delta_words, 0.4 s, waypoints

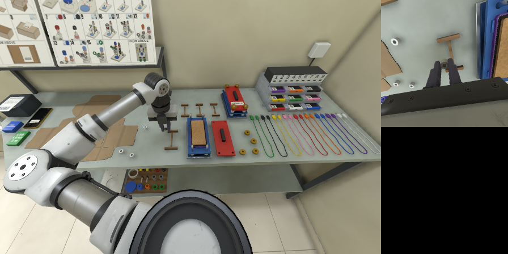R -110 492 405, 0 100 -1, 100 0 3, 17. Base. Head 0 50. Camera 569, 0 77 64, 100 0 0

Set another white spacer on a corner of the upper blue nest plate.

R right 107 up 39 away 80 tipaway 0 close 7 E501500
